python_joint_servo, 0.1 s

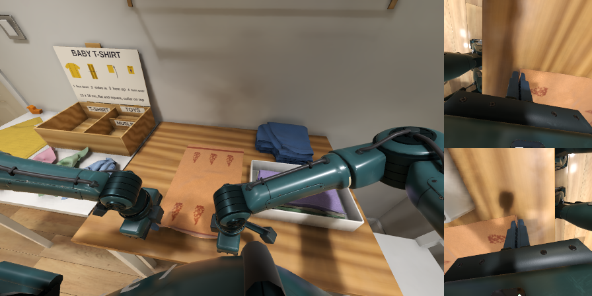R joints 84 7 -111 114 70 -75 21, 299 25 798, 10 0 -99, -99 -2 -10, 2. L joints 91 66 -124 138 57 -66 -10, 294 242 801, 11 -1 -99, 99 2 11, 2. Torso joints 363. Base. Head 10 42. Camera 112 14 1297, 73 13 -67, 17 -99 0
right.servo_j([1.470, 0.123, -1.940, 1.989, 1.216, -1.306, 0.365])
right.gripper.move(0.002)
left.servo_j([1.587, 1.159, -2.172, 2.406, 1.002, -1.155, -0.176])
left.gripper.move(0.002)
torso.move(0.363)
base.move(0.000, 0.000, 0.000)
head.move(0.173, 0.732)

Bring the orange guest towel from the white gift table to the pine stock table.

right.servo_j([1.470, 0.121, -1.940, 1.992, 1.217, -1.307, 0.369])
right.gripper.move(0.000)
left.servo_j([1.587, 1.158, -2.173, 2.411, 1.001, -1.162, -0.171])
left.gripper.move(0.000)
head.move(0.171, 0.730)
